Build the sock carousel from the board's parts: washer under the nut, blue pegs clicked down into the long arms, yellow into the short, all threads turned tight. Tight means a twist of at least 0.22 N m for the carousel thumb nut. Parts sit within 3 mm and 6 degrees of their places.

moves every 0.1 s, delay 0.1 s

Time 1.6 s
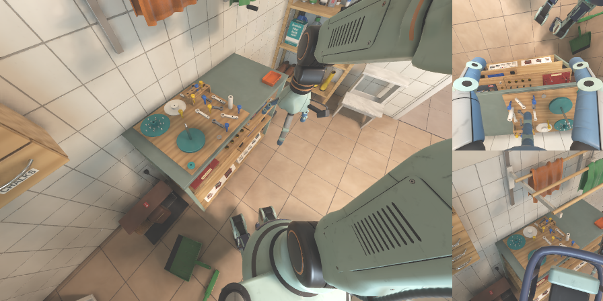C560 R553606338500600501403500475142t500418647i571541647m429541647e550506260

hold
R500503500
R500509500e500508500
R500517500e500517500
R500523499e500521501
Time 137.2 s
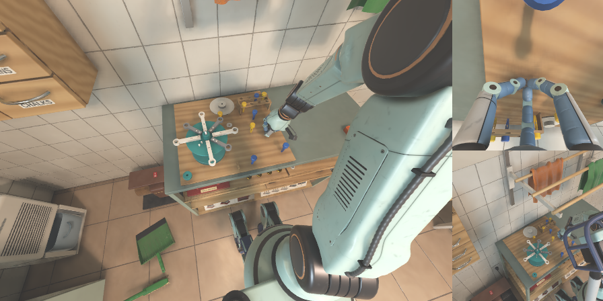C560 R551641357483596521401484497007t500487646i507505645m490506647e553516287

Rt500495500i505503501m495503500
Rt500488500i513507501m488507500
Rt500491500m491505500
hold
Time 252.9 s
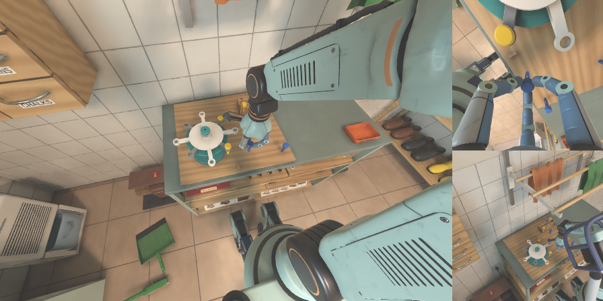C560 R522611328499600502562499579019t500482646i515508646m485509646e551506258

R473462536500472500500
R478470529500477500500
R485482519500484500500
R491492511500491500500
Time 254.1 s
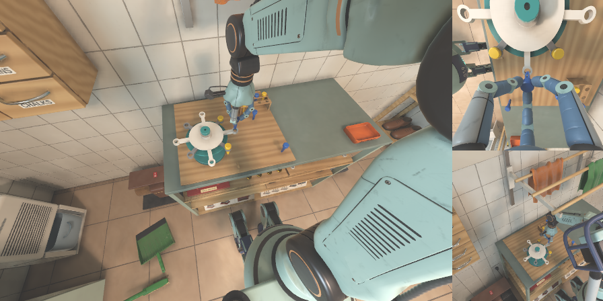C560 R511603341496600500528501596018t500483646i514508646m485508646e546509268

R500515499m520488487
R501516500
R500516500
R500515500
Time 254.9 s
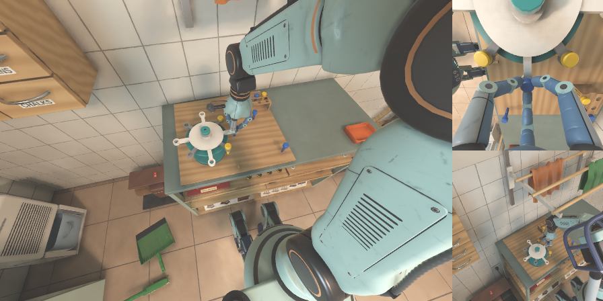C560 R511615341496600500528501596018t500483646i514508646m485508646e544510272

R500507500
R500508499
R500511500
R500511500
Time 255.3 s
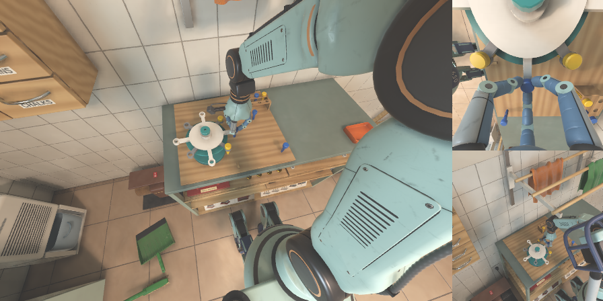C560 R511617341496600501528500596017t500483645i514508645m485508645e544511273

hold
R500506499
R500501499
R500499500
R500498500
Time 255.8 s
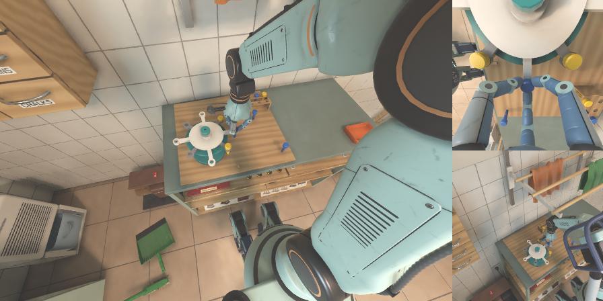C560 R511616341496600501528501596018t500483645i514508646m485508645e544510273

R500498500
hold
hold
R500498500t500508497i489494495m511494495
Rt500501500i499500500m501500500
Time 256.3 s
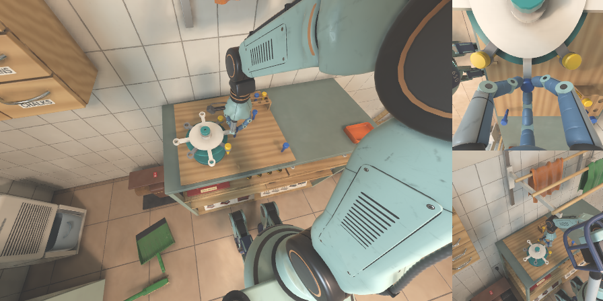C560 R511616341496600500528501596018t500483646i514508646m485509645e544510273

R500497500t500498500i502501500m498501500
R500496500t500496499i503502499m497502499
R500491500t500494499i506503499m495503499
R501486500t500494500i506504500m495503500
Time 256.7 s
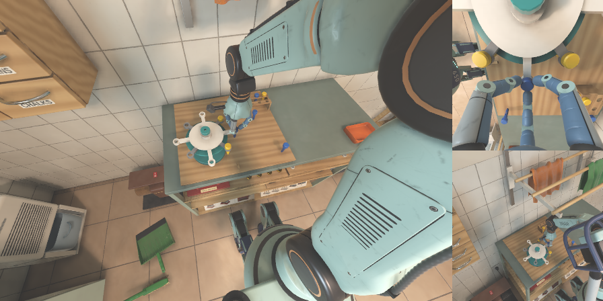C560 R511614341496600501528500596026t500478645i518510646m482511645e545510272

R502485502500498500500t500496501m496502501
R505487508500496500500
R514491521500492499500
R523497533500486499500
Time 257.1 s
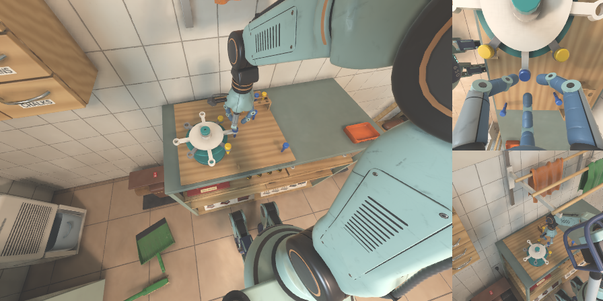C560 R514608346497600501522500598035t500474646i522513646m478513646e545510272

R528504542501482499500
R530511544501482499500
R529519544501482498500
R528525541502482498500
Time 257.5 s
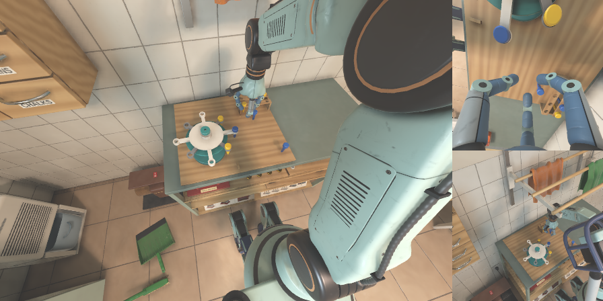C560 R527612364498600500494500600035t500474646i522513646m478513646e544517286

R525528537502484499500
R521528532501486499500
R514523522501491499500
R507516511501496499500
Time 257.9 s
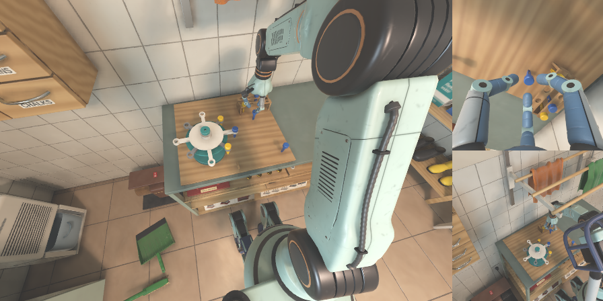C560 R536623378499600501475499597035t500474646i522513646m478513646e546525299

R503508503
hold
R500501500
hold
R499501500
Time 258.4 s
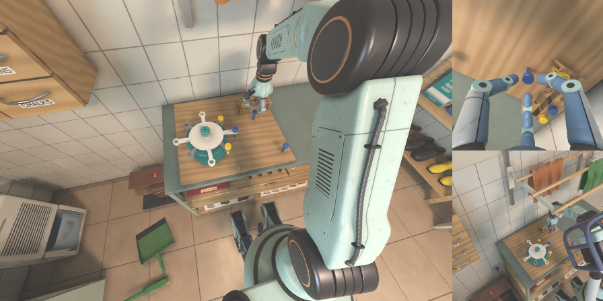C560 R537626379500600501473498596035t500474646i522513646m478513646e546526300

R499506500
R499512500
R499513500500499500500
R500510500
